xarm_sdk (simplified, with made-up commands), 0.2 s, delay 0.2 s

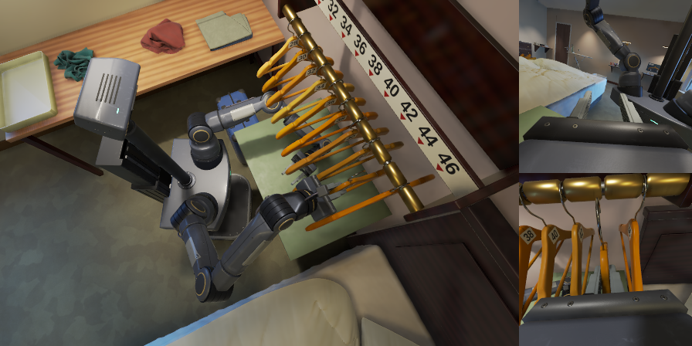R 583 -146 1281, 80 40 -45, 46 -89 3, 14. L 466 -3 931, -71 -70 5, -69 71 14, 50. Base. Camera 391 -331 1966, -5 32 -95, 100 3 -4
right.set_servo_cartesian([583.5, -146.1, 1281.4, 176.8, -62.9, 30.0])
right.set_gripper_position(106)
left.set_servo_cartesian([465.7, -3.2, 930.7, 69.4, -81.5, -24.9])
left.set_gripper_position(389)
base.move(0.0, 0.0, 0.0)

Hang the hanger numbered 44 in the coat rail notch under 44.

right.set_servo_cartesian([611.0, -133.3, 1319.5, 179.6, -65.8, 25.4])
right.set_gripper_position(0)
left.set_servo_cartesian([465.7, -2.9, 930.8, 69.6, -81.5, -25.0])
base.move(0.0, -0.1, 0.0)
